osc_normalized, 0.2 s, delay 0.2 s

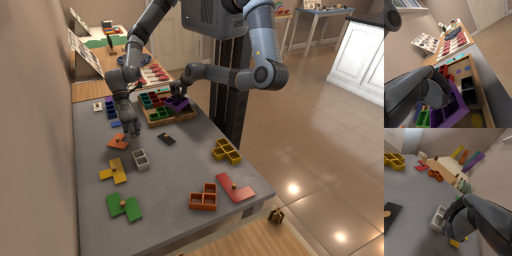R 531 74 112, 1 5 -100, 27 96 5, 15, tips 17 31 123, 25 63 125, 6 63 125, -13 40 66. L 209 -50 103, 0 -9 -100, -12 99 -9, 0, tips 17 -40 123, 24 -56 125, 6 -55 125, -13 -42 57. Base. Camera 801 772 674, -50 -62 -61, -77 63 0

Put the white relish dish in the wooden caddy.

[0.030, 0.098, -0.130, 0.008, -0.002, 0.015, 0.67, 0.000, 0.000, 0.000, 0.000, 0.000, 0.000, 0.000, 0.000, 0.000, 0.000, 0.000, 0.000, -0.087, -0.326, -0.005, -0.012, -0.007, -0.198, 1.00, 0.000, 0.000, 0.000, 0.000, 0.000, 0.000, 0.000, 0.000, 0.000, 0.000, 0.000, 0.000, 0.000, 0.000, 0.000]
